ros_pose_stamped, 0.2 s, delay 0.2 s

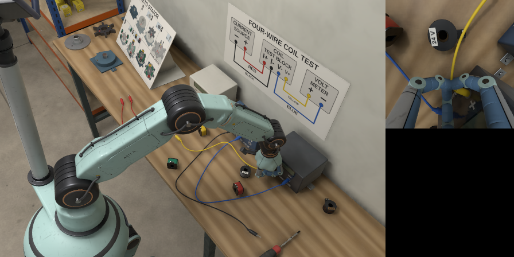R 567 -213 34, 10 0 -99, 99 5 10, 0, tips 0 0 131, 5 5 131, -9 0 131. Base. Camera -85 -629 1173, 38 51 -77, 80 -60 0
pose: {position: {x: 0.5669, y: -0.2129, z: 0.0337}, orientation: {x: 0.688, y: 0.724, z: 0.036, w: 0.038}}
gripper: {position: 0.0000}
thumb: {thumb_x: 0.0000, thumb_y: 0.0001, thumb_z: 0.1315}
index: {index_x: 0.0050, index_y: 0.0047, index_z: 0.1314}
middle: {middle_x: -0.0093, middle_y: -0.0004, middle_z: 0.1313}
base: {forward: 0.0000, left: 0.0000, turn_left: 0.000}

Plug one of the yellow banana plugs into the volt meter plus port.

pose: {position: {x: 0.5870, y: -0.2136, z: 0.0357}, orientation: {x: 0.688, y: 0.724, z: 0.037, w: 0.041}}
gripper: {position: 0.0320}
thumb: {thumb_x: 0.0000, thumb_y: 0.0230, thumb_z: 0.1080}
index: {index_x: -0.0220, index_y: -0.0124, index_z: 0.0965}
middle: {middle_x: 0.0207, middle_y: -0.0120, middle_z: 0.0969}
base: {forward: -0.0002, left: 0.0000, turn_left: 0.000}
